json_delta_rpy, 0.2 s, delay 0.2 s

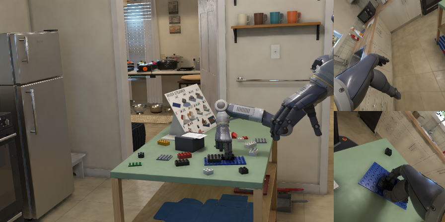R 461 -387 825, 1 0 -100, 9 100 0, 25, tips 15 26 124, 24 66 125, 7 66 124, -10 43 56, -22 42 51. L 411 379 1136, 0 0 -100, -100 0 0, 96, tips 15 12 123, 21 -106 124, 4 -106 125, -13 -107 122, -28 -104 102. Base. Camera 778 1394 1426, -2 -98 -20, -100 3 -5

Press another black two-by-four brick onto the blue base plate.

{"right": {"position": {"x": -0.2, "y": -0.6, "z": 11.7}, "grip": 0.34, "thumb": {"thumb_x": 0.2, "thumb_y": -3.6, "thumb_z": -0.2}, "index": {"index_x": 0.2, "index_y": 3.7, "index_z": 0.2}, "middle": {"middle_x": 0.1, "middle_y": 3.7, "middle_z": 0.3}}, "left": {"position": {"x": -0.7, "y": -0.3, "z": 0.3}}}
